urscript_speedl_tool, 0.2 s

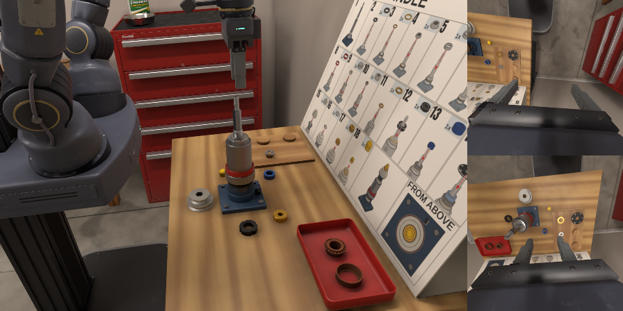R -2 230 690, 0 100 -1, -13 0 99, 49. L -27 140 1023, 0 100 0, -14 0 99, 110. Base. Camera 481, -3 52 86, 100 5 0

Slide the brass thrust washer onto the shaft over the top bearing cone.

speedl(in_tool([-0.017, 0.092, 0.205, 0.00, 0.00, 0.00]), a=5) # right
rq_move(141) # right
speedl(in_tool([0.000, 0.000, 0.000, 0.00, 0.00, 0.00]), a=5) # left
rq_move(0) # left
set_base([0.000, 0.000, 0.00])
